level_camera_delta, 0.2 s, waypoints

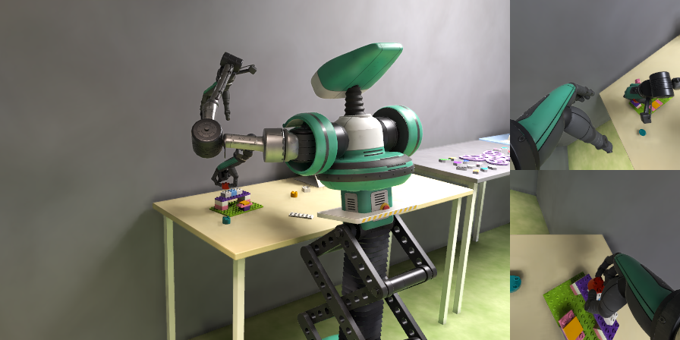R -112 580 1974, 0 100 1, -96 -1 27, 16, tips 18 25 107, 17 67 108, 6 45 62, -10 43 56, -22 42 51. L -126 263 1840, 0 100 0, 57 0 -82, 96, tips 15 12 123, 21 -106 124, 4 -106 125, -13 -107 122, -28 -104 102. Base. Camera 1428, 0 25 97, 100 -2 0

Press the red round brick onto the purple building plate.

R480514487500500501485t500510496i502488493m500500500r500500500l501499500 L500500500 B500500500
